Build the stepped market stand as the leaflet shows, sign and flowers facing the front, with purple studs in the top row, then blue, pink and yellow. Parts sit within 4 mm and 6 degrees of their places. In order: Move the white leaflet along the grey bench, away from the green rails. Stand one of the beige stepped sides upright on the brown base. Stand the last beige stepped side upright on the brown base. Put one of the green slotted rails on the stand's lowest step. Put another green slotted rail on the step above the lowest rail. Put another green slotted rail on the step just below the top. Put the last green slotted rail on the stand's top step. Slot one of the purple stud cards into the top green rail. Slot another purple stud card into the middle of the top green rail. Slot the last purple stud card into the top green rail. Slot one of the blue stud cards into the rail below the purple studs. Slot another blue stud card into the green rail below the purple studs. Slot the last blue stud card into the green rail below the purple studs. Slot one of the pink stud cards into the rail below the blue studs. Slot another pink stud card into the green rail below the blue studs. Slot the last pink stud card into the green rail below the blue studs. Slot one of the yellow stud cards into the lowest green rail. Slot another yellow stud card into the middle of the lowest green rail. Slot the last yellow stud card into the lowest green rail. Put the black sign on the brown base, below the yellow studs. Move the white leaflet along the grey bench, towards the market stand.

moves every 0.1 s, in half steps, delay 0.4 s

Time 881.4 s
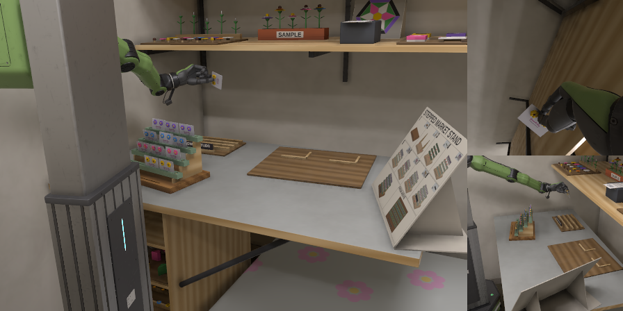C517 R475558713598510480522458588000t521547622i521558626m506534578r490533567e407527637

R395496511534476504500
R386502500534470506500
R383512486530466510500
R385520472525464513500
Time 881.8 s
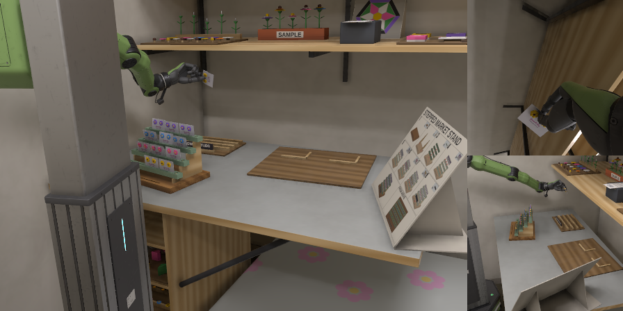C517 R464556717599512490515446583000t521547622i521558626m506534578r490533567e408524638

R392530458521464517500
R399536447515464523500
R407542435509464526500
R416546428503466528500
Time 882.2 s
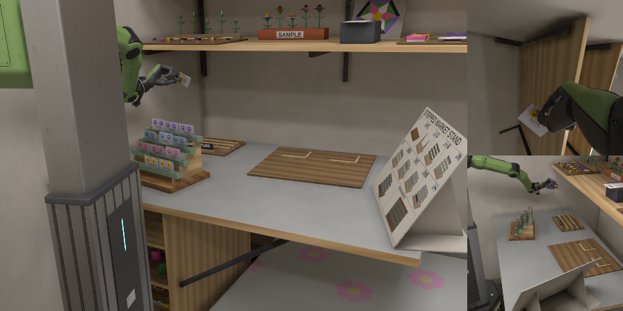C517 R439558717597517517501428570000t521547622i521558626m506534578r490533567e410518640

R428548420496470532500
R436550413492472536500
R445552409486476537500
R451552405482480539500
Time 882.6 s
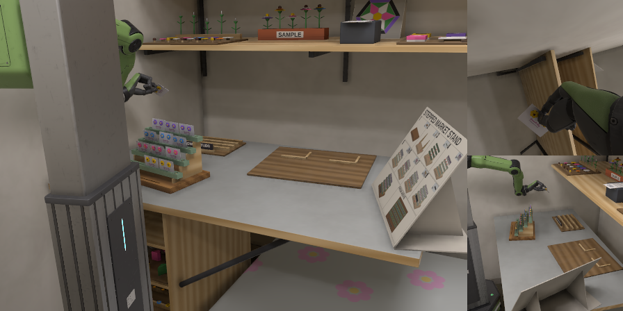C517 R417567706584530545496421562000t521547622i521558626m506534578r490533567e411512641

R459550400478486539500
R467550398474490539500
R473550396472494541500
R479548395470500541500
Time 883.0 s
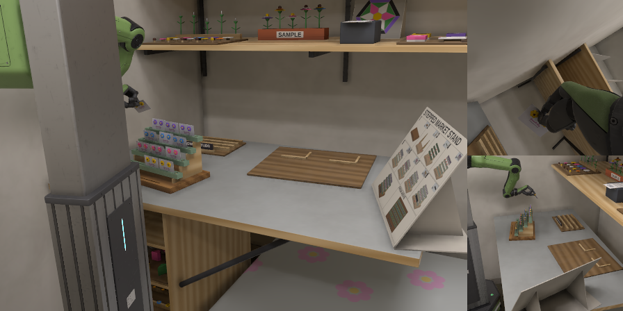C517 R402579687562554557503426567000t521547622i521558626m506534578r490533567e412510641

R489548393470508539500
R505550396470516533500
R535552410477526519500
R562552427486534505500
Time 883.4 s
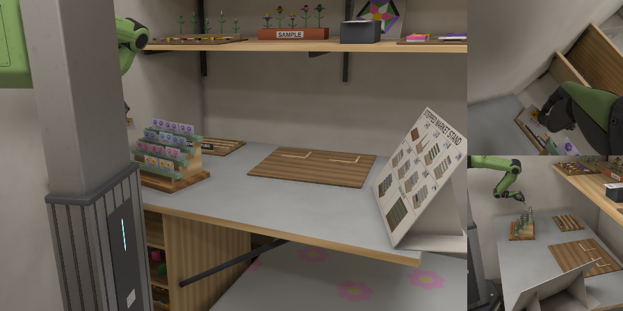C517 R395590665538579547518443580000t521547622i521558626m506534578r490533567e416511639

R567546451492532494500
R555536475497524488500
R537528490499516488500
R518520497498510492500
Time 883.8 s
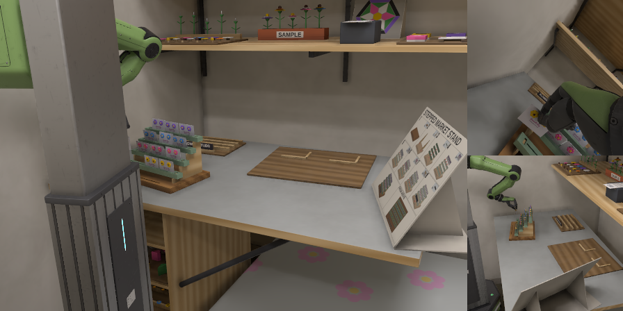C517 R399601644527592527540464584000t521547622i521558626m506534578r490533567e428518629

R508510500
hold
hold
hold
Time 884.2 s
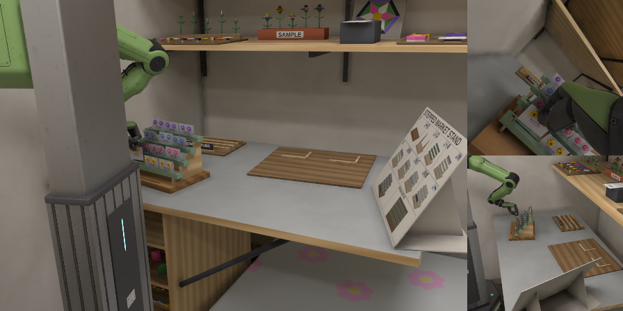C517 R410608639538591519551463578000t521547622i521558626m506534578r490533567e435527618

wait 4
R500502502500498502500
R500506502498496504500
R500506500
R500506500500500502500
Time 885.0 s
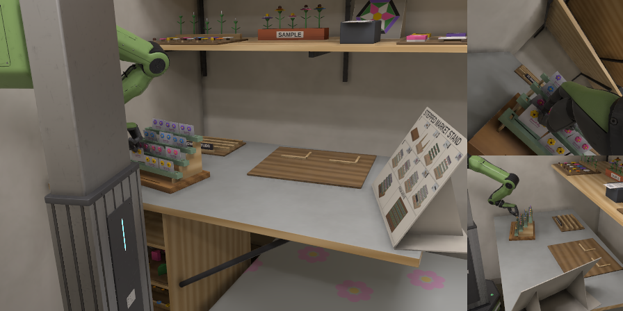C517 R410609639539590518551462577000t521547622i521558626m506534578r490533567e435529617

R498506500500500502500
hold
R496504500
R496504502
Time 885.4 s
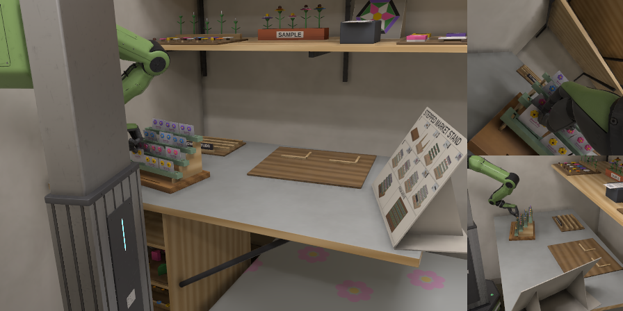C517 R410610639537591518551464579000t521547622i521558626m506534578r490533567e435528617

R500504502502500506500
R506504498501500512500
R510504497501500512500
R510502499501500510500
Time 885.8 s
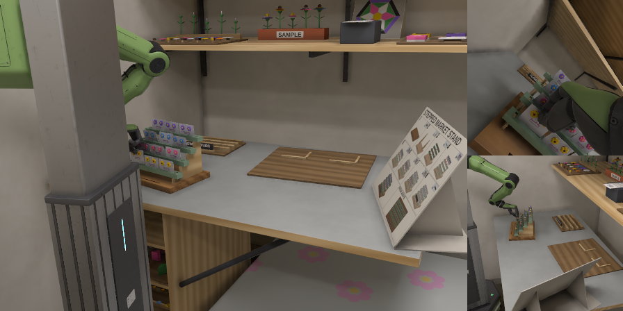C517 R410611639536592517551465579000t521547622i521558626m506534578r490533567e435528617

hold
hold
hold
hold
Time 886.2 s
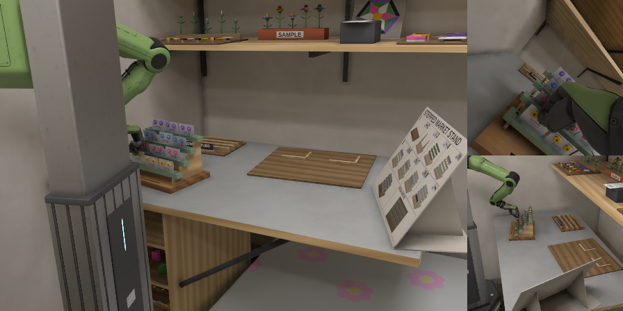C517 R411612639529594518554468578000t521547622i521558626m506534578r490533567e436526617

hold
R500506500e500508500
R500514500e500514500
R500514498e500514500
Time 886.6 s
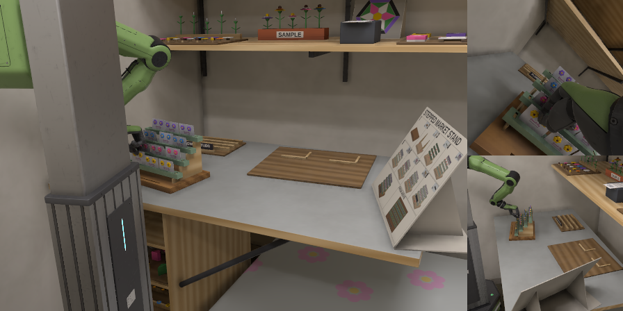C517 R411612639528594519554469578000t521547622i521558626m506534578r490533567e437524618

hold
Rt500499501i500498499
Rt500497502i500499499
Rt500496502
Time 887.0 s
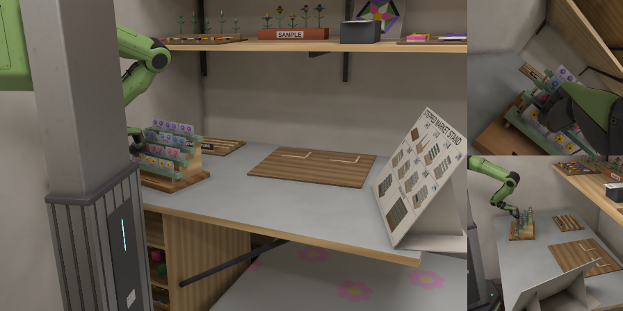C517 R411614639528594519554469578000t521547622i521558626m506534578r490533567e437526618

Ri499497498
Rt499497501i499495498
Rt503488503i499493498
Rt504482504i500493498
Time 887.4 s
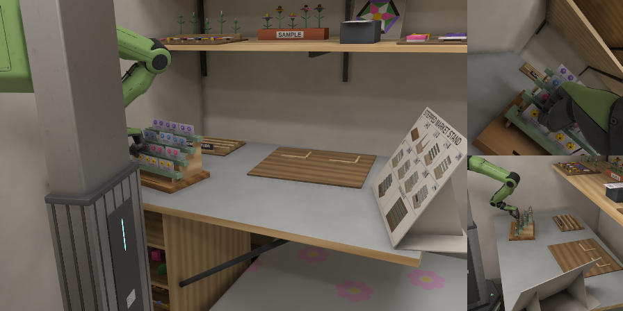C517 R411614639528594519554469578000t521546622i521559626m506534578r490533567e437526618

Rt503478504i500494499
Rt501486502i501500501
Rt497503500i500504502
Rt496512498i500505501
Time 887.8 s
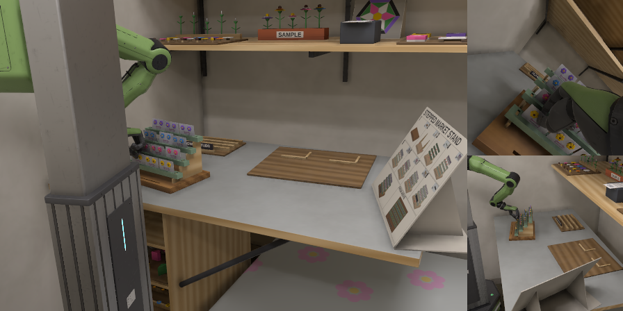C517 R411614639528594519554469578000t522540624i520555624m506534578r490533567e437526618

Rt496513498
hold
hold
hold
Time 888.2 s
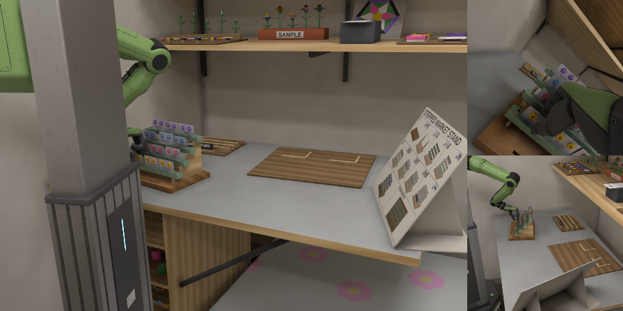C517 R411614639528594519554469578003t523526627i521554625m506534578r490533567e437526618

hold
R496492502502500496500
R494484504506502494500
R498484508506500496500
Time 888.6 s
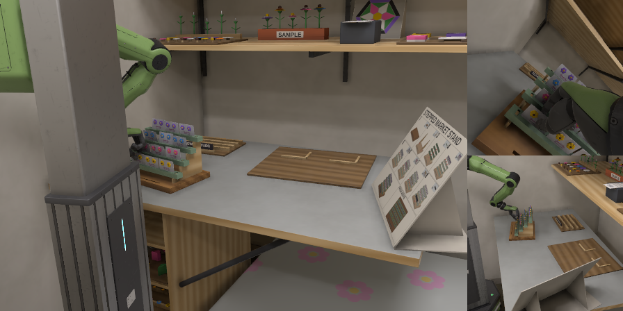C517 R411614639528594519554469578000t520536625i521557625m506534578r490533567e437526618

R503488510504498498500
R506494508
R506498504502500500500
R504498502
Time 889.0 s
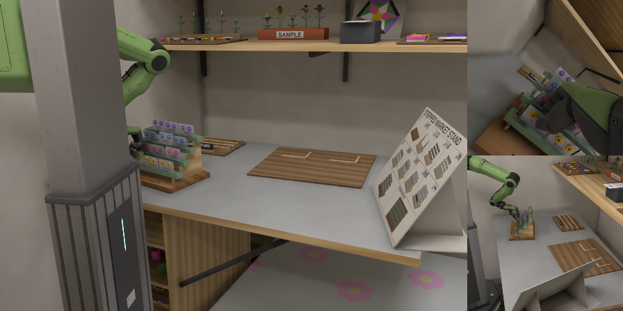C517 R410612640530593521554466577000t520536625i521557625m506534578r490533567e436527618

hold
R498502498
R496504496498502500500
R494504494
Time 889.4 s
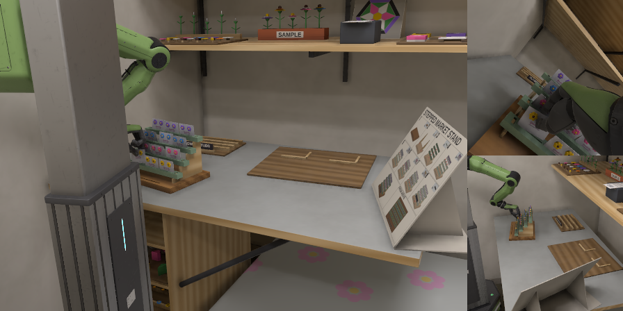C517 R411611641530593523553464577000t520536625i521557625m506534578r490533567e436525620

R494502494498500500500
R496502496498500500500
R498500496
hold
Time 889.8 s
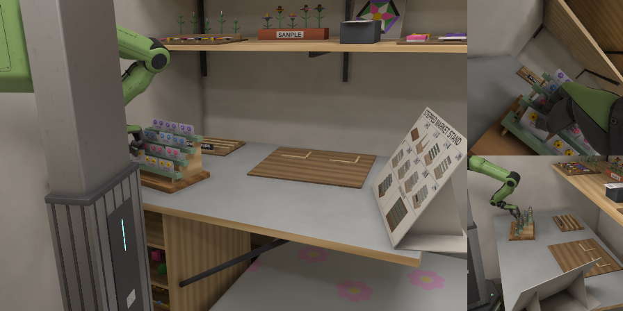C517 R411611641531593522553464577000t520537625i521557625m506534578r490533567e436526619

R498498498
R498494498
R498488498502498500500
R498480496504498500500
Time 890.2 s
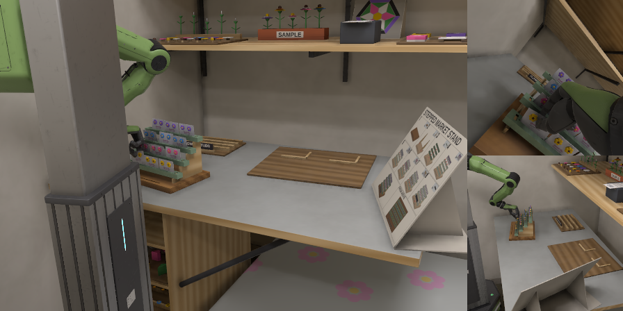C517 R410612640531593521553465577000t520537625i521557625m506534578r490533567e436527619

R496476494
R496484496502498498500
R498494498
hold
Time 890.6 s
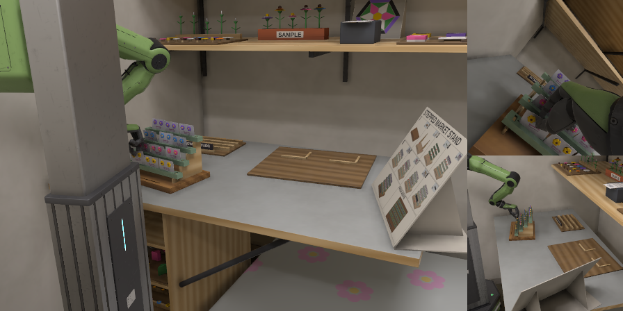C517 R410610640530593522553464577000t520537625i521557625m506534578r490533567e436526619

hold
Rt500499499i500503500
hold
hold
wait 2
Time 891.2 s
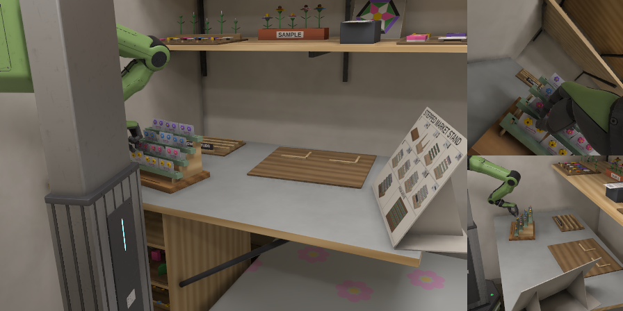C517 R409607639531592524552463577000t520537625i521557625m506534578r490533567e435524621

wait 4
R486482503500494496500
R469466512502486492500
R453462528501474488500
R444468547497466482500
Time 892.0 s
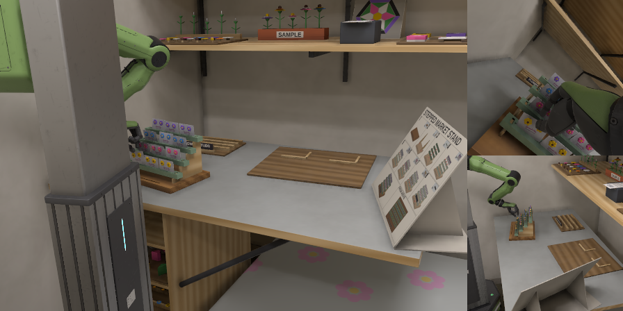C517 R409607639531592523552463577000t520536624i521560625m506534578r490533567e435524621

R450482574497462474500
R461498598499464472500
R480510613501470474500
R500516618503476478500
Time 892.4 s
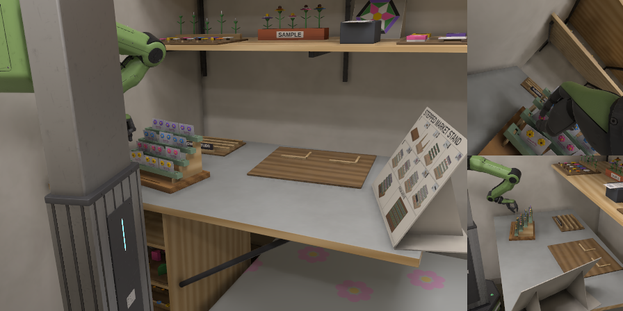C517 R402600643534590528537460584000t520536624i521560625m506534578r490533567e431522626

R516516619503484484500
R528512616505490488500
R540508612505494490500
R550504611504496494500
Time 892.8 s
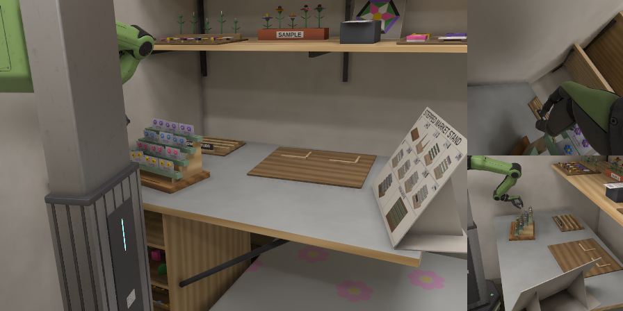C517 R396600666543582537507456589000t520536624i521560625m506534578r490533567e420516636

R563500605504498498500
R573494600504502500500
R583490592504504504500
R592488581502508508500
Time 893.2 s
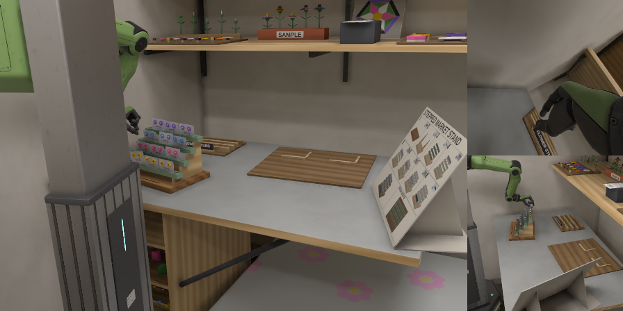C517 R402603691548577543497453588000t520536624i521560625m506534578r490533567e416513639

R605490563501512514500
R614494546501516520500
R619506520501520526500
R618522496498524532500
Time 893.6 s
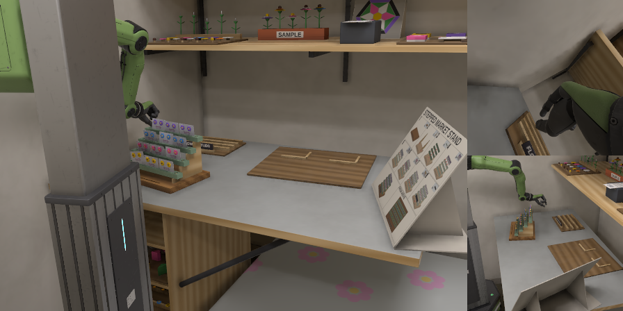C517 R419602713548576543499451587000t520536624i521560625m506534578r490533567e415512639

R600536473496524534500
R570542458496520532500
R542538460497516524500
R524530469499512516500
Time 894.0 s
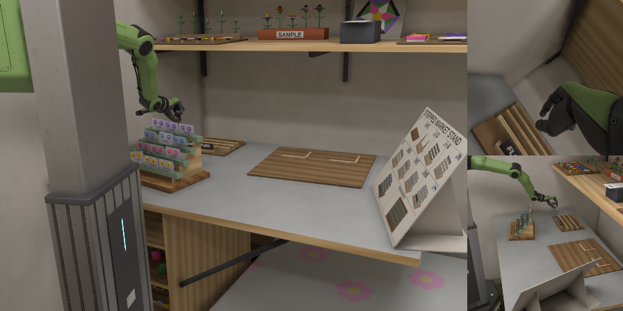C517 R443603721540584537517453586000t520536624i521560625m506534578r490533567e420516636

R511518483500506508500
hold
hold
hold
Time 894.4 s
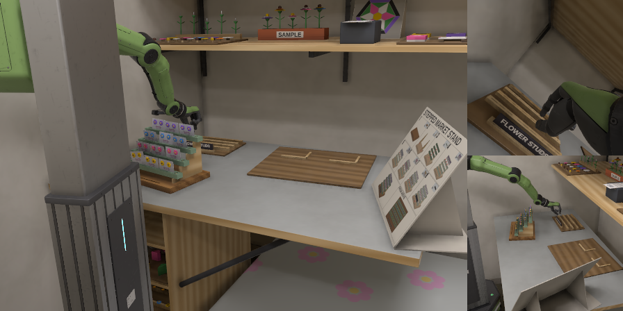C517 R456611713526591531538461584000t520536624i521560625m506534578r490533567e426522630

R500506500
R500518500e500520500
R500532500e502530502
R500536500e502534502
R502528500e500530500
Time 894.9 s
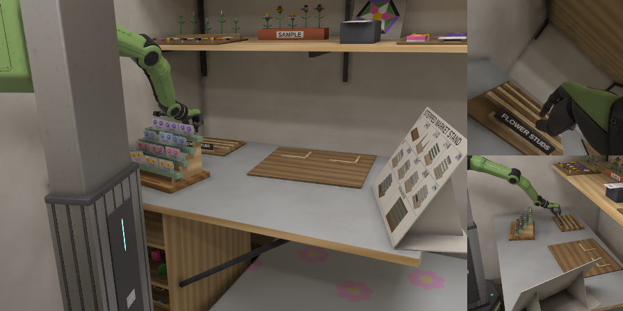C517 R457613712525592530540462583000t520536624i521560625m506534578r490533567e427523628

R500514498
R500502498
hold
hold
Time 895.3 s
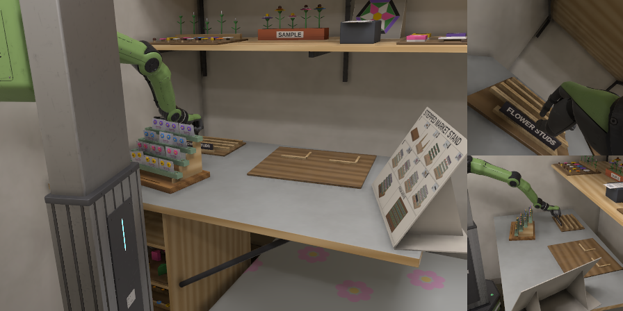C517 R457619712525592530540462583000t520536624i521560625m506534578r490533567e427530628

hold
R500510500498500500500
R500516500
R498518500498500500500
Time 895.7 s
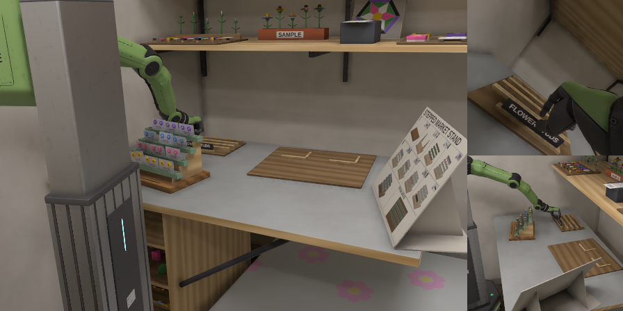C517 R457621712525592530540462583000t520536624i521560625m506534578r490533567e427531628

R498516500498500500500
R498510498
R498504498
R498502498
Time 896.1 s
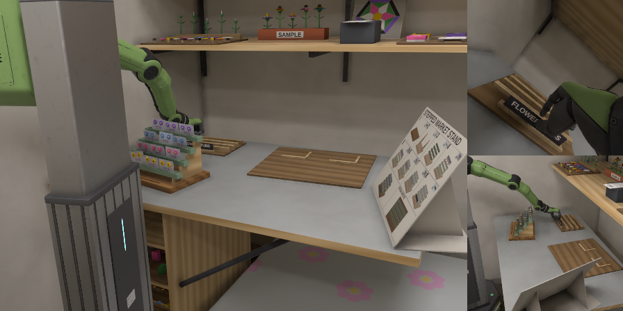C517 R457623712525592529540463584000t520536624i521560625m506534578r490533567e426534627

hold
hold
R500500498500500502500t501511498
hold
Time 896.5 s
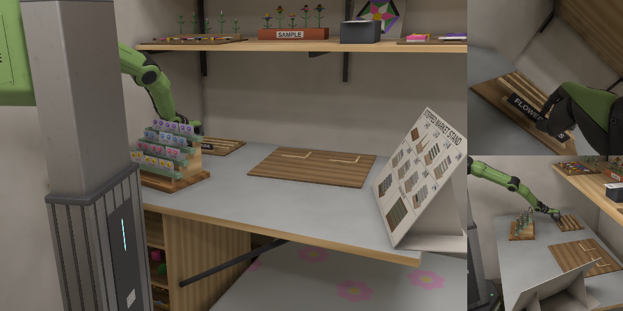C517 R456625712525593528541464584000t520536624i521560625m506534578r490533567e425537627

R500498500500500500500t501509498
Rt501505498i501499500
Rt501506497i501497500
Rt501507497i501495500
Rt500508497
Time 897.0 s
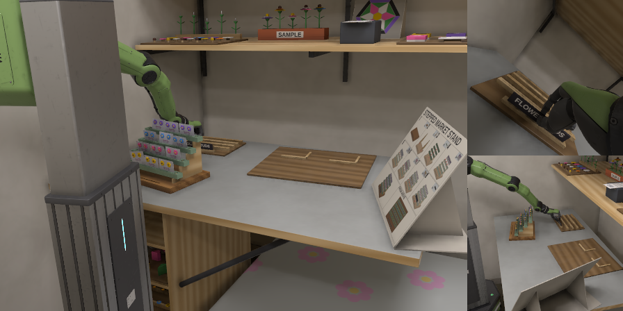C517 R456625711524593528541464584000t521544623i521561625m506534578r490533567e426537627

Ri499492498
Ri498491497
Rt501505498i497493498
hold
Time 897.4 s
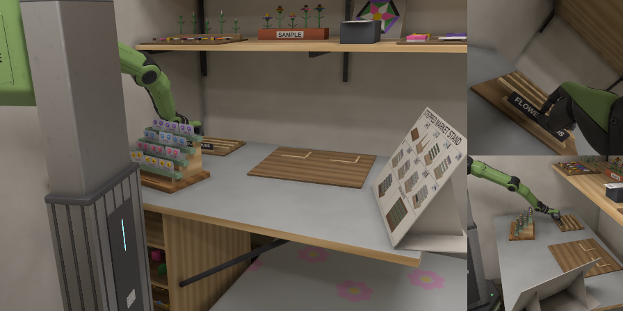C517 R456625712525593528541464584000t522546622i522561626m506534578r490533567e426537627

hold
R500496498
R500484498e500484500
R500470500e498474500
